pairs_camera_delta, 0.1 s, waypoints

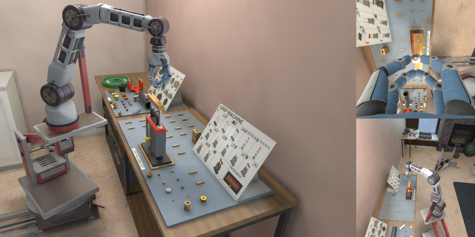R -90 -159 1179, -4 90 44, -92 14 -37, 15, tips 18 -15 146, 18 16 145, -18 5 146, -18 -5 145. Base. Camera 798, 4 -90 -44

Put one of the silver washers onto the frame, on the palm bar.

position x=-26 y=-15 z=+46 rotation rx=+0.2 ry=+0.1 rz=+0.0 grip=-14 thumb thumb_x=+0 thumb_y=+10 thumb_z=-4 index index_x=+0 index_y=-12 index_z=-5 middle middle_x=+0 middle_y=-16 middle_z=-8 ring ring_x=+0 ring_y=+13 ring_z=-7 | base forward=+0 left=+0 turn_left=+0.0
